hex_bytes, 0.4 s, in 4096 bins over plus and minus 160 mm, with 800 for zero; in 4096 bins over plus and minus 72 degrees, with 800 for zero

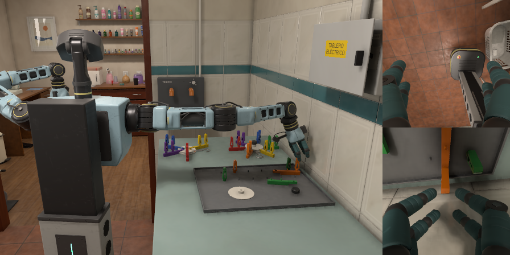R 476 484 1218, 40 92 1, 1 -1 100, 25, tips 19 -21 131, 19 20 131, -19 18 130, -19 -17 130. L -648 356 1461, 0 100 0, 100 0 -8, 112, tips 19 66 131, 19 -66 131, -19 -66 131, -19 66 131. Base. Camera 582, 0 28 96, 100 1 0

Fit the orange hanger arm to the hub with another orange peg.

A168E06657BA847412C6380080080080080080080081380A8007F280B8018067FF800800800000800800800800800800800800800800800800800800800
